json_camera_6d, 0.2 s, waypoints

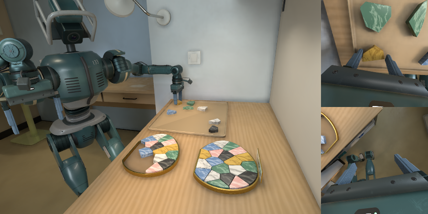R -364 46 575, 7 94 35, -71 29 -64, 110. L 119 -42 1295, 7 93 35, -48 34 -81, 66. Base. Camera 444, -7 -94 -35
{"right": {"position": [-0.364, 0.046, 0.575], "rotation": [0.702, 0.199, -0.683, -0.708, 0.292, -0.643], "gripper": 0.110}, "left": {"position": [0.119, -0.042, 1.295], "rotation": [0.873, 0.115, -0.474, -0.483, 0.339, -0.808], "gripper": 0.066}, "base": [0.000, 0.000, 0.000]}

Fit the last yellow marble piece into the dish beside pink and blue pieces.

{"right": {"position": [-0.364, 0.045, 0.575], "rotation": [0.702, 0.199, -0.683, -0.708, 0.292, -0.643], "gripper": 0.110}, "left": {"position": [0.120, -0.042, 1.295], "rotation": [0.872, 0.103, -0.479, -0.483, 0.340, -0.807], "gripper": 0.060}, "base": [0.000, 0.001, 0.001]}
